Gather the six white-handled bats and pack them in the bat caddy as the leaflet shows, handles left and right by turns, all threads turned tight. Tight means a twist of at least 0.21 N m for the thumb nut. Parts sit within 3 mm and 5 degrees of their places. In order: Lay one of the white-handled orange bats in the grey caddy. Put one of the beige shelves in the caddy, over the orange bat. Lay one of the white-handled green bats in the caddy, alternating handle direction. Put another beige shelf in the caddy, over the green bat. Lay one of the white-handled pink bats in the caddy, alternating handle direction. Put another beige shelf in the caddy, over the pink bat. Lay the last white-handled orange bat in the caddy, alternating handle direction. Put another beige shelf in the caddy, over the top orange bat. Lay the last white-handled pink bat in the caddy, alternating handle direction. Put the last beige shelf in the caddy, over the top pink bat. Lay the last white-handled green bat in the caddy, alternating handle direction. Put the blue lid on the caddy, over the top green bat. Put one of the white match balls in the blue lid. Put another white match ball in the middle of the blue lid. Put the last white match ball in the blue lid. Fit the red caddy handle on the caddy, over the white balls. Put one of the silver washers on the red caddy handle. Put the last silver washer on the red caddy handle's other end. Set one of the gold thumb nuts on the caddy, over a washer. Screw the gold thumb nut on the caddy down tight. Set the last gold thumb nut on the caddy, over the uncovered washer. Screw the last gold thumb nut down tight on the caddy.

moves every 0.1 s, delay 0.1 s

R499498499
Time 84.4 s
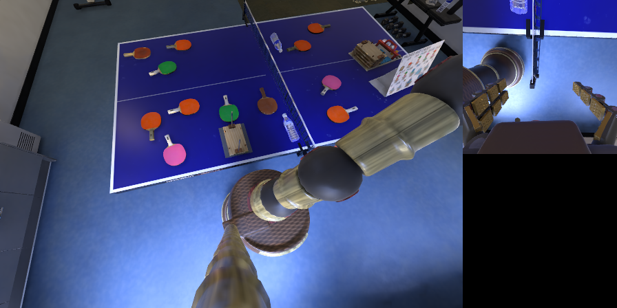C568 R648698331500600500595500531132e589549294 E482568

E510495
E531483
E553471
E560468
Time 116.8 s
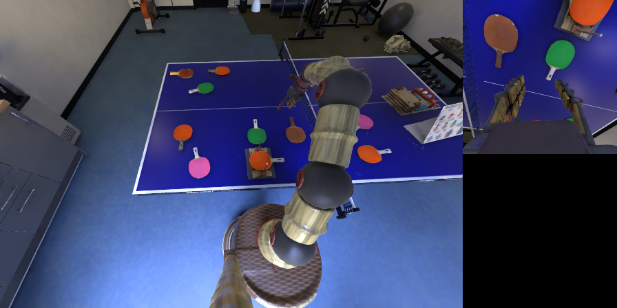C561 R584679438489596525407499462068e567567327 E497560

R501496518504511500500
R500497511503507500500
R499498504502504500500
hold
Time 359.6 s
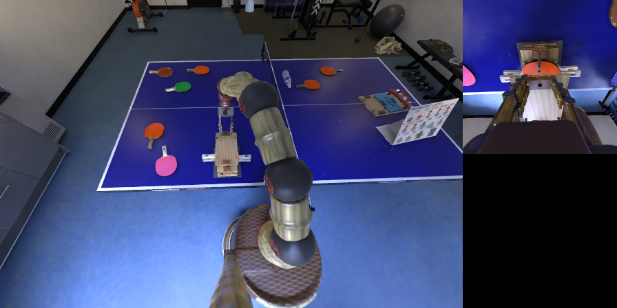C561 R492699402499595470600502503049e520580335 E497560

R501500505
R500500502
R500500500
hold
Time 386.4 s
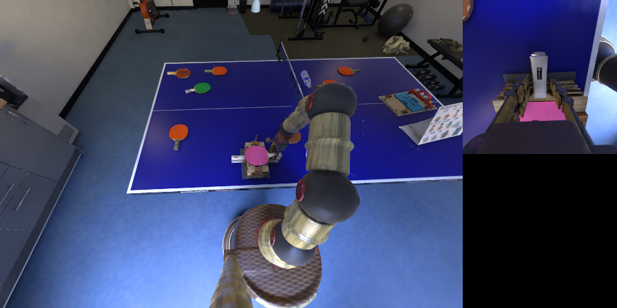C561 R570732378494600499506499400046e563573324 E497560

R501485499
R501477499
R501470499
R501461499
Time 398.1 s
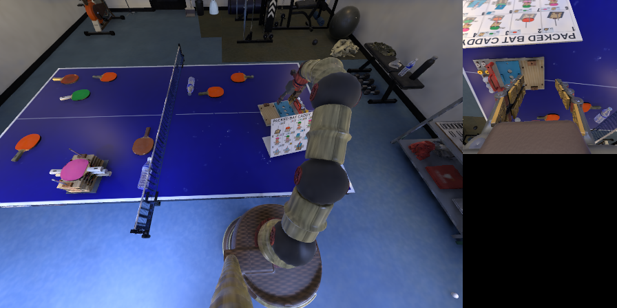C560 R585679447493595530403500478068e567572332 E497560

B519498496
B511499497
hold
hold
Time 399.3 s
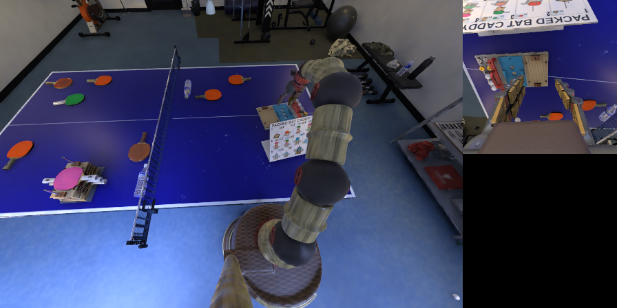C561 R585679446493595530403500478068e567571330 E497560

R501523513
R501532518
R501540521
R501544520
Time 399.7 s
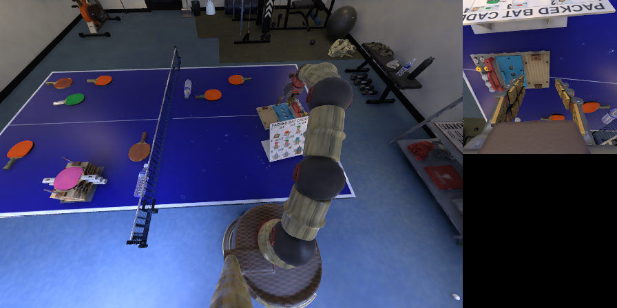C561 R586688452493595529403500477068e568580337 E497560

R501547517
R501548514
R500549511502499500500
R500550508
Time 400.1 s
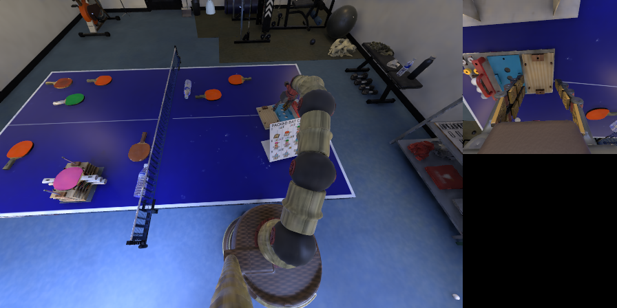C561 R587709460493596529403499477068e570597346 E497560

R500551504
R499551501
R499547500
R499540499
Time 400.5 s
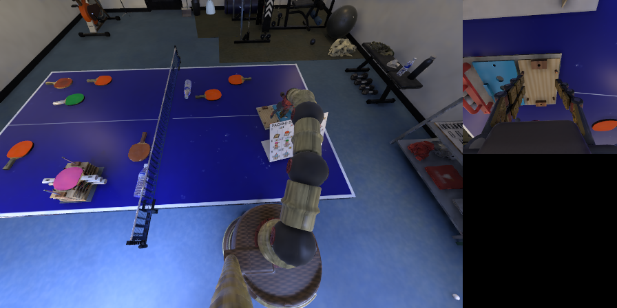C561 R587732462492595529403499476068e571614351 E497560

R499528498
R499517498
R499506499
hold
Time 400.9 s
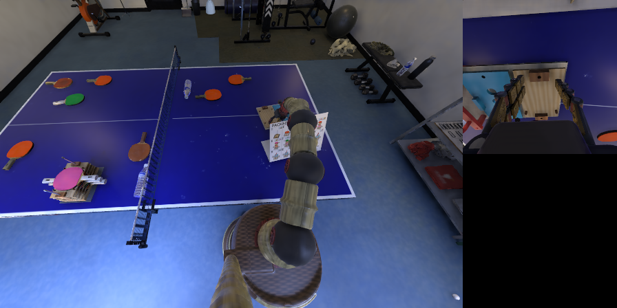C561 R587746462492595530403499476068e572625353 E497560

hold
hold
R499500498
R499501498
R499503499
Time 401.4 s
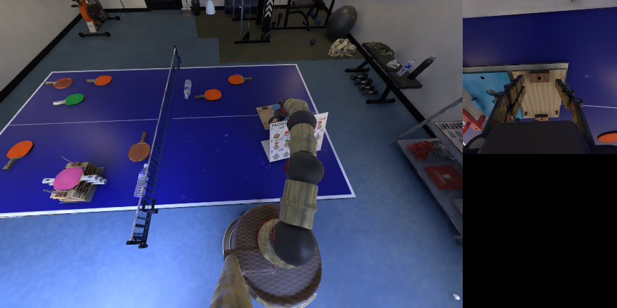C561 R587747463492595530403500477068e572626353 E497560

R499503499500501499500
R499504498
R499503498
R499503498
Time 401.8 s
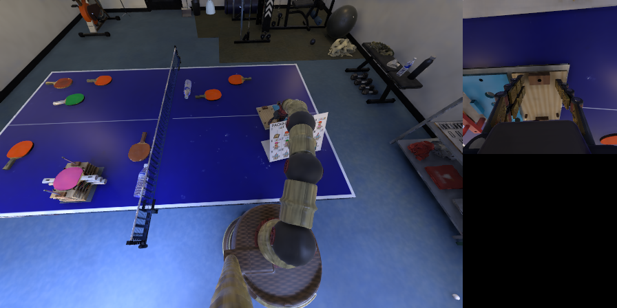C561 R587749463493595530403500477068e571627353 E497560

R499503499
R499503499
R499503499
R500503499
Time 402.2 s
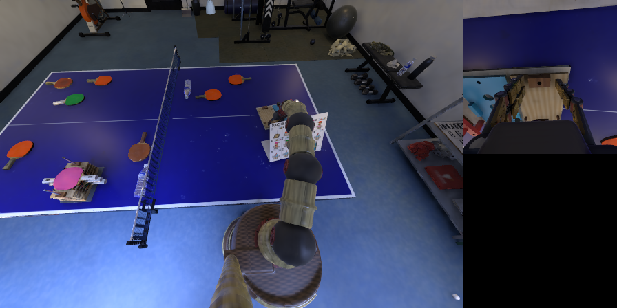C561 R587752463493595530403500477068e571629354 E497560

R500502498
R499500498
hold
R499498498500500500460
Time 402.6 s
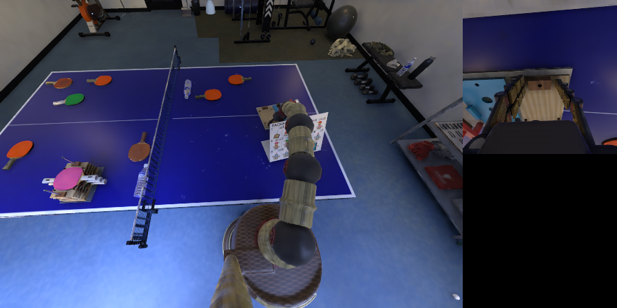C561 R587754463493595530403500477068e571631354 E497560

R499498498500500500460
R499497499500500500460
R499497499
hold
R499498498501500500460
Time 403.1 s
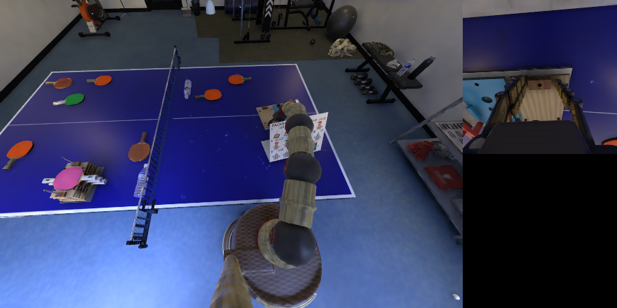C561 R587753463493595530403500477064e571631354 E497560

R499498498501500500460
R499498498500500500460
R499498498500500500490
R499498498500500500490
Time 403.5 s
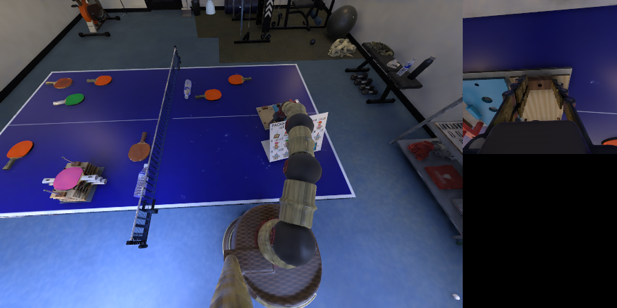C561 R587753463493595530403500477050e571631354 E497560

R499498499500500500490
hold
hold
hold
hold
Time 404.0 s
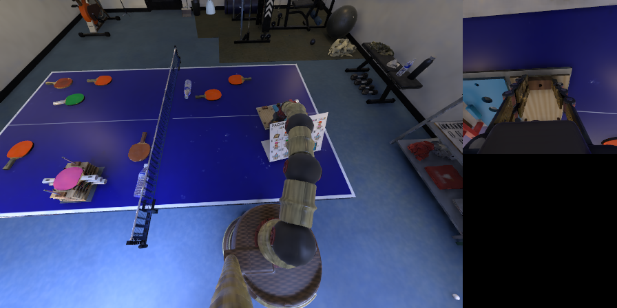C561 R587753463493595530403500477049e571631354 E497560

hold
R499495498
R499491498
R500487499
R499484499
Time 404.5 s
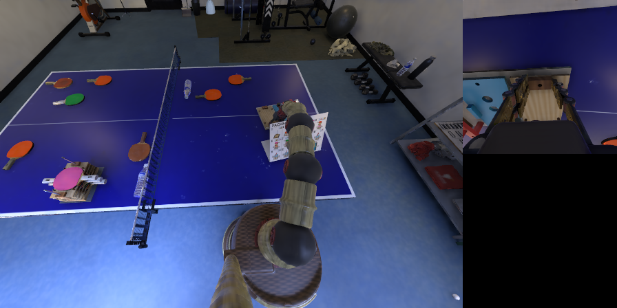C561 R587752462493595530403500478049e571630353 E497560

R499482497
R499479496
R499474496
R498469496
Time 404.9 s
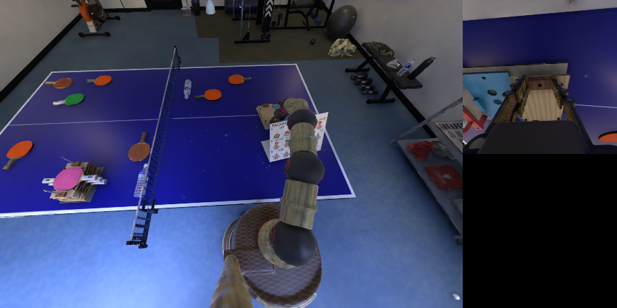C561 R587745462493595530403500478049e571624353 E497560

R498464496
R498459495
R498453494
R498448493
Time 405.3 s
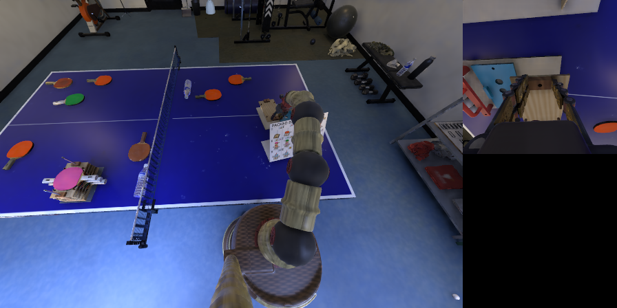C561 R586730460494595530403501478049e570611350 E497560

R498445493
R498444493
R498446494500499500500
R497449494
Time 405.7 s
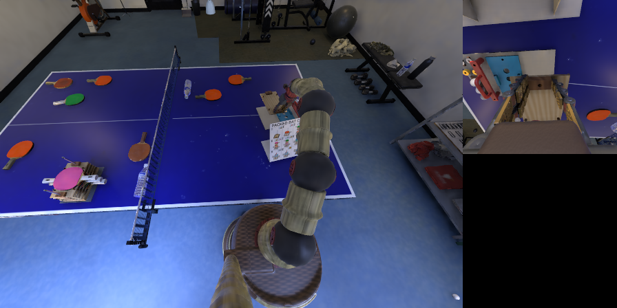C561 R586707458494595530403501478049e569595345 E497560

R496455493500498500500
R494460493500496500500
R491467492500494501500
R489473491500492501500
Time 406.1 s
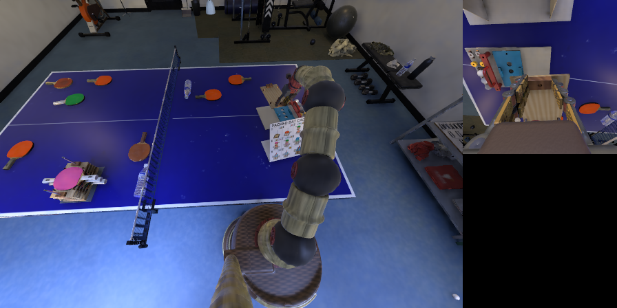C561 R584689456492595530404501473049e568583340 E497560

R486480490500489500500
R483486489501486500500
R480492487501483500500
R478495486500481500500
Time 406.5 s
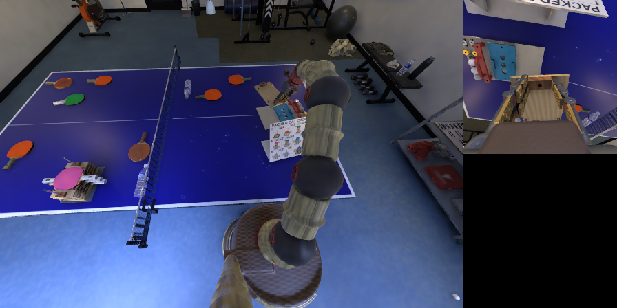C561 R578682452487595528410501456049e566577336 E497560

R475496485500479500500
R473496484500477501500
R470496482500475501500
R468496480500473501500
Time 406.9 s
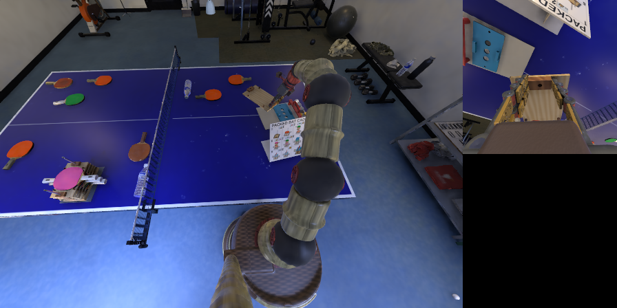C561 R567681446478595522430500429049e564574334 E497560

R467497479500471500500
R466496479500471500500
R465496479500471501500
R466496479500471501500
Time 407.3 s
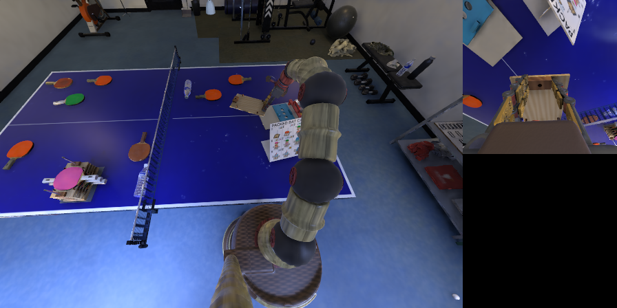C561 R553681437472595511467501406049e560572333 E497560

R466497479500470501500
R467497479500470501500
R467497479500471501500
R467496479500471500500
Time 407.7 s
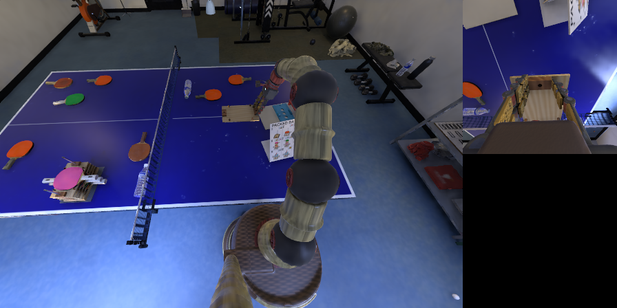C561 R539680429469595497511501401049e554572333 E497560

R466496478500471500500
R467496479499471501500
R468496479499471501500
R468496480499471501500
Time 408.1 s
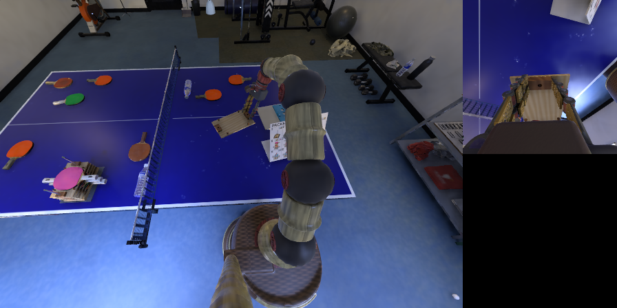C561 R524679420474595484553500415049e546571333 E497560

R468496479500471500500
R469497480500471500500
R471496480499473501500
R474496483499476501500
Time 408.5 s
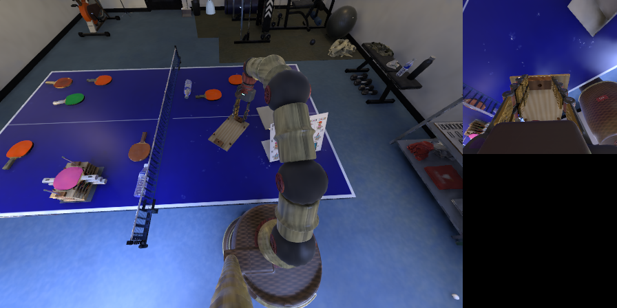C561 R510678412484595475584500447049e537571332 E497560

R477496484499478501500
R478497485499479501500
R481497487500482500500
R483497488500484500500
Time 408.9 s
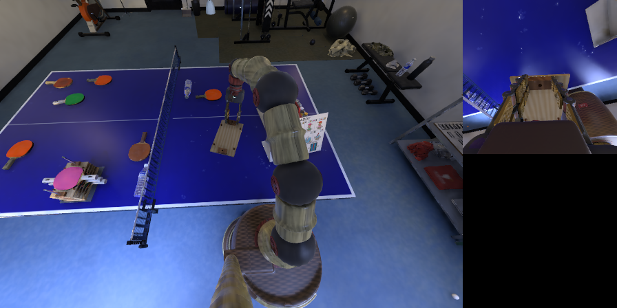C561 R500678405493595470597500477049e529571331 E497560

R485497489499486501500
R488497491499488501500
R491497493499491500500
R493497494499493500500
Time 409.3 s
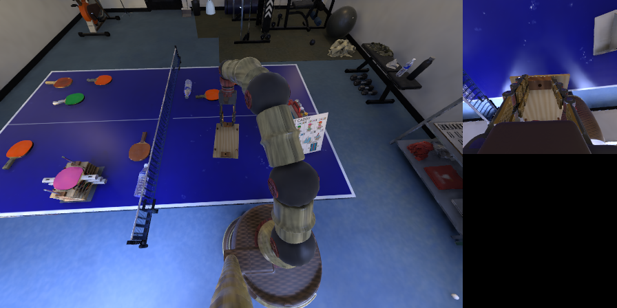C561 R494677402499595469600500498049e524570329 E497560

R495498495499495500500
R497497496499496500500
hold
hold
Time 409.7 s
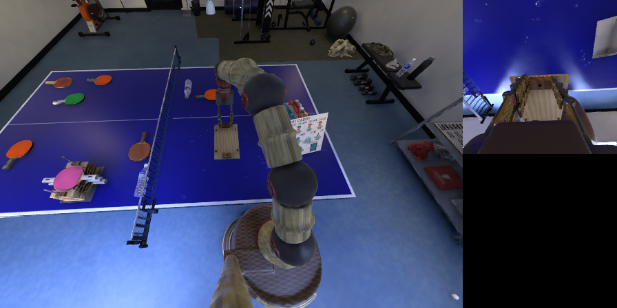C561 R491677400502595469600500505049e522570329 E497560

hold
R501498499
R501498499
R502498499
R503498498
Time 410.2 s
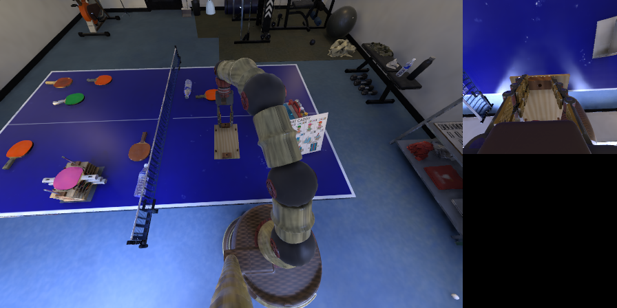C561 R491677400502595469600500505049e521570329 E497560

hold
hold
hold
hold
B499502500
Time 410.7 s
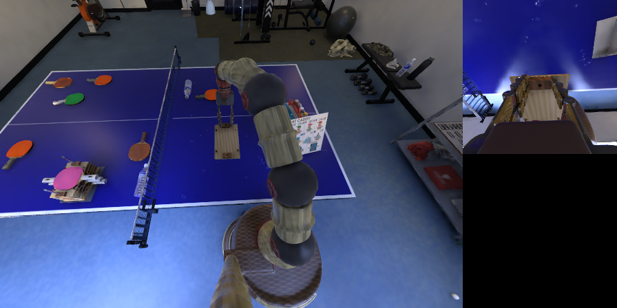C561 R492677400502595469600500505049e522570329 E497560

B498506500
B496510500
B494514500
B493519500
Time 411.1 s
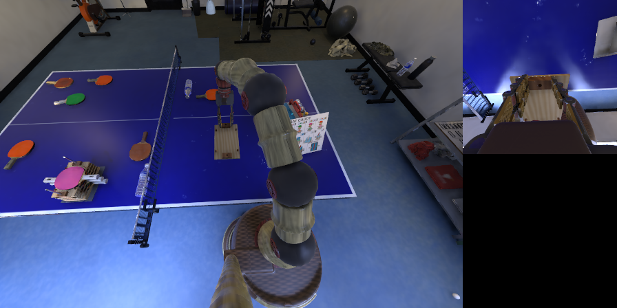C561 R491678400501595469600500505049e521570328 E497560

B491523500
B489527500
B488531500
B487534500
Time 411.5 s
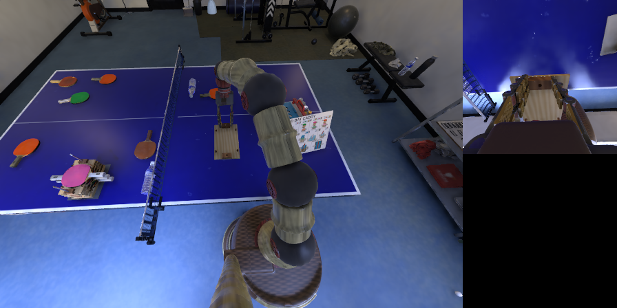C561 R491678400502595469600500505049e521570328 E497560

B486537501
B484540501
B483543500
B482546500
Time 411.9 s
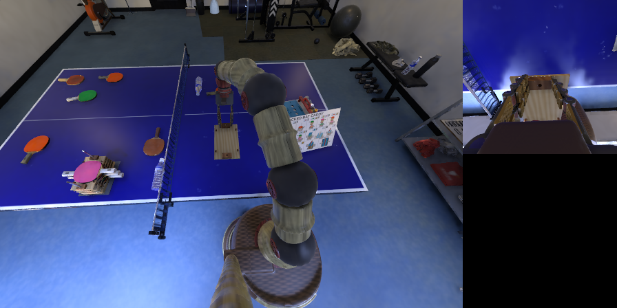C561 R491678400502595469600500505049e521570328 E497560

B481549500
R501498499 B480551500
B480552500
B479553501
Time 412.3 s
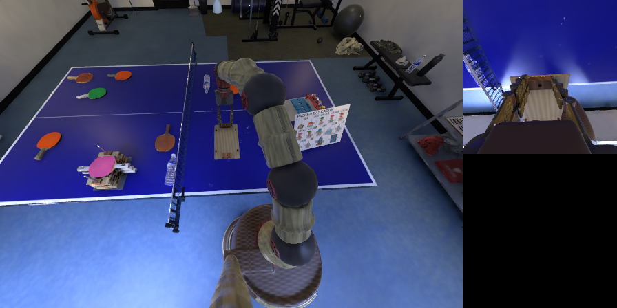C561 R491677400502595469600500505049e521570328 E497560

B478554501
B478555500
B479556500
B479555500
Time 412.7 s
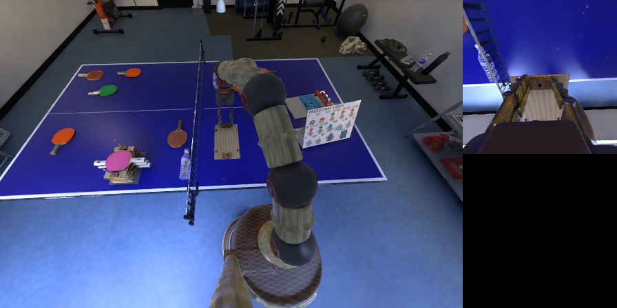C561 R492677400502595469600500505049e521570328 E497560

B478555500
B478555500
B479553501
B480552501
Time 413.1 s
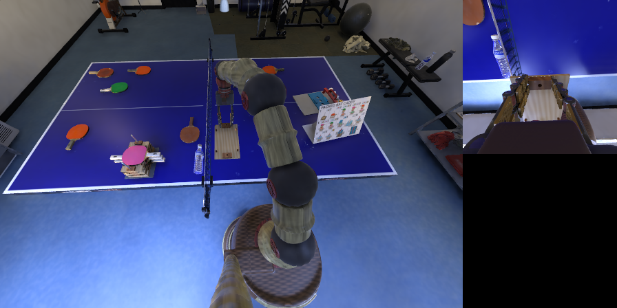C561 R492678400502595469600500505049e522570328 E497560

B481550500
B481548500
B482546500
B483544500
